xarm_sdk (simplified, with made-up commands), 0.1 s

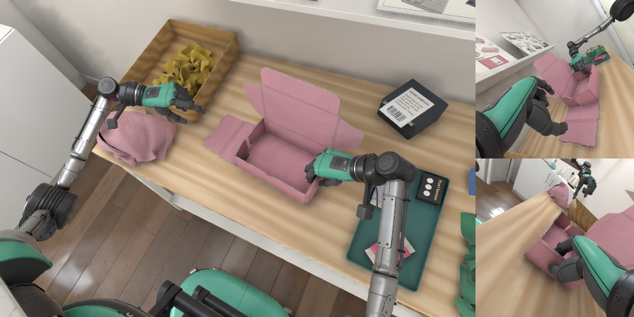R 560 -145 47, 0 19 -98, 1 98 19, 3, tips 18 41 123, 24 60 125, 8 58 124, -10 43 56, -22 42 51. L 564 231 151, 19 -54 -82, -28 77 -57, 46, tips 15 -5 124, 15 -89 125, 6 -43 74, -10 -40 66, -21 -39 60. Base. Camera 273 -211 776, 31 36 -88, 46 -87 -19
right.set_servo_cartesian([559.5, -145.1, 46.8, 169.2, -0.1, 179.6])
right.set_gripper_position(27)
right.move_thumb(18.0, 40.9, 122.5)
right.move_index(24.0, 59.9, 124.9)
right.move_middle(8.2, 57.9, 124.2)
right.move_ring(-10.4, 43.2, 55.9)
right.move_little(-21.9, 41.9, 50.5)
left.set_servo_cartesian([563.8, 230.8, 150.6, -145.3, 0.1, -160.2])
left.set_gripper_position(411)
left.move_thumb(15.3, -4.6, 123.6)
left.move_index(14.5, -89.0, 124.5)
left.move_middle(6.5, -43.2, 74.1)
left.move_ring(-10.2, -40.2, 66.1)
left.move_little(-21.0, -39.2, 59.8)
base.move(0.0, 0.0, 0.0)

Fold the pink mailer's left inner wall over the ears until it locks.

right.set_servo_cartesian([559.7, -146.1, 47.2, 167.7, 0.1, 180.3])
right.set_gripper_position(0)
right.move_thumb(20.0, 71.8, 105.8)
right.move_index(21.0, 43.1, 117.8)
right.move_middle(4.5, 38.9, 112.4)
right.move_ring(-10.2, 42.5, 56.3)
right.move_little(-21.1, 41.1, 51.2)
left.set_servo_cartesian([563.7, 230.7, 150.4, -145.3, 0.1, -160.2])
left.set_gripper_position(408)
left.move_thumb(15.1, -4.8, 123.3)
left.move_index(14.6, -88.9, 124.6)
left.move_middle(6.5, -43.2, 74.2)
left.move_ring(-10.3, -40.1, 66.1)
left.move_little(-21.4, -39.3, 59.0)
